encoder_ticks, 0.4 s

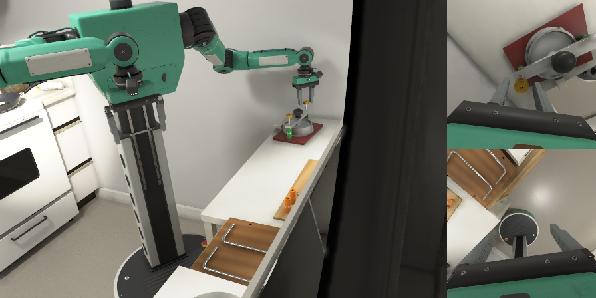R joints 98 39 -92 118 -83 90 -101, 485 -125 370, 0 0 -100, 0 -100 0, 110. L joints -53 32 66 99 59 -93 -54, 70 746 127, 0 0 -100, -19 -98 0, 46. Torso joints 796. Base. Camera 1375 -326 724, -81 39 -43, 48 87 -11
3159,2490,1003,3387,1100,3071,897,110,1449,2411,2799,3170,2717,993,1430,46,796,0,0,2048

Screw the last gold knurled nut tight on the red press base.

3159,2492,1004,3389,1100,3070,897,110,1415,2377,2864,3252,2741,933,1452,46,795,0,0,2048
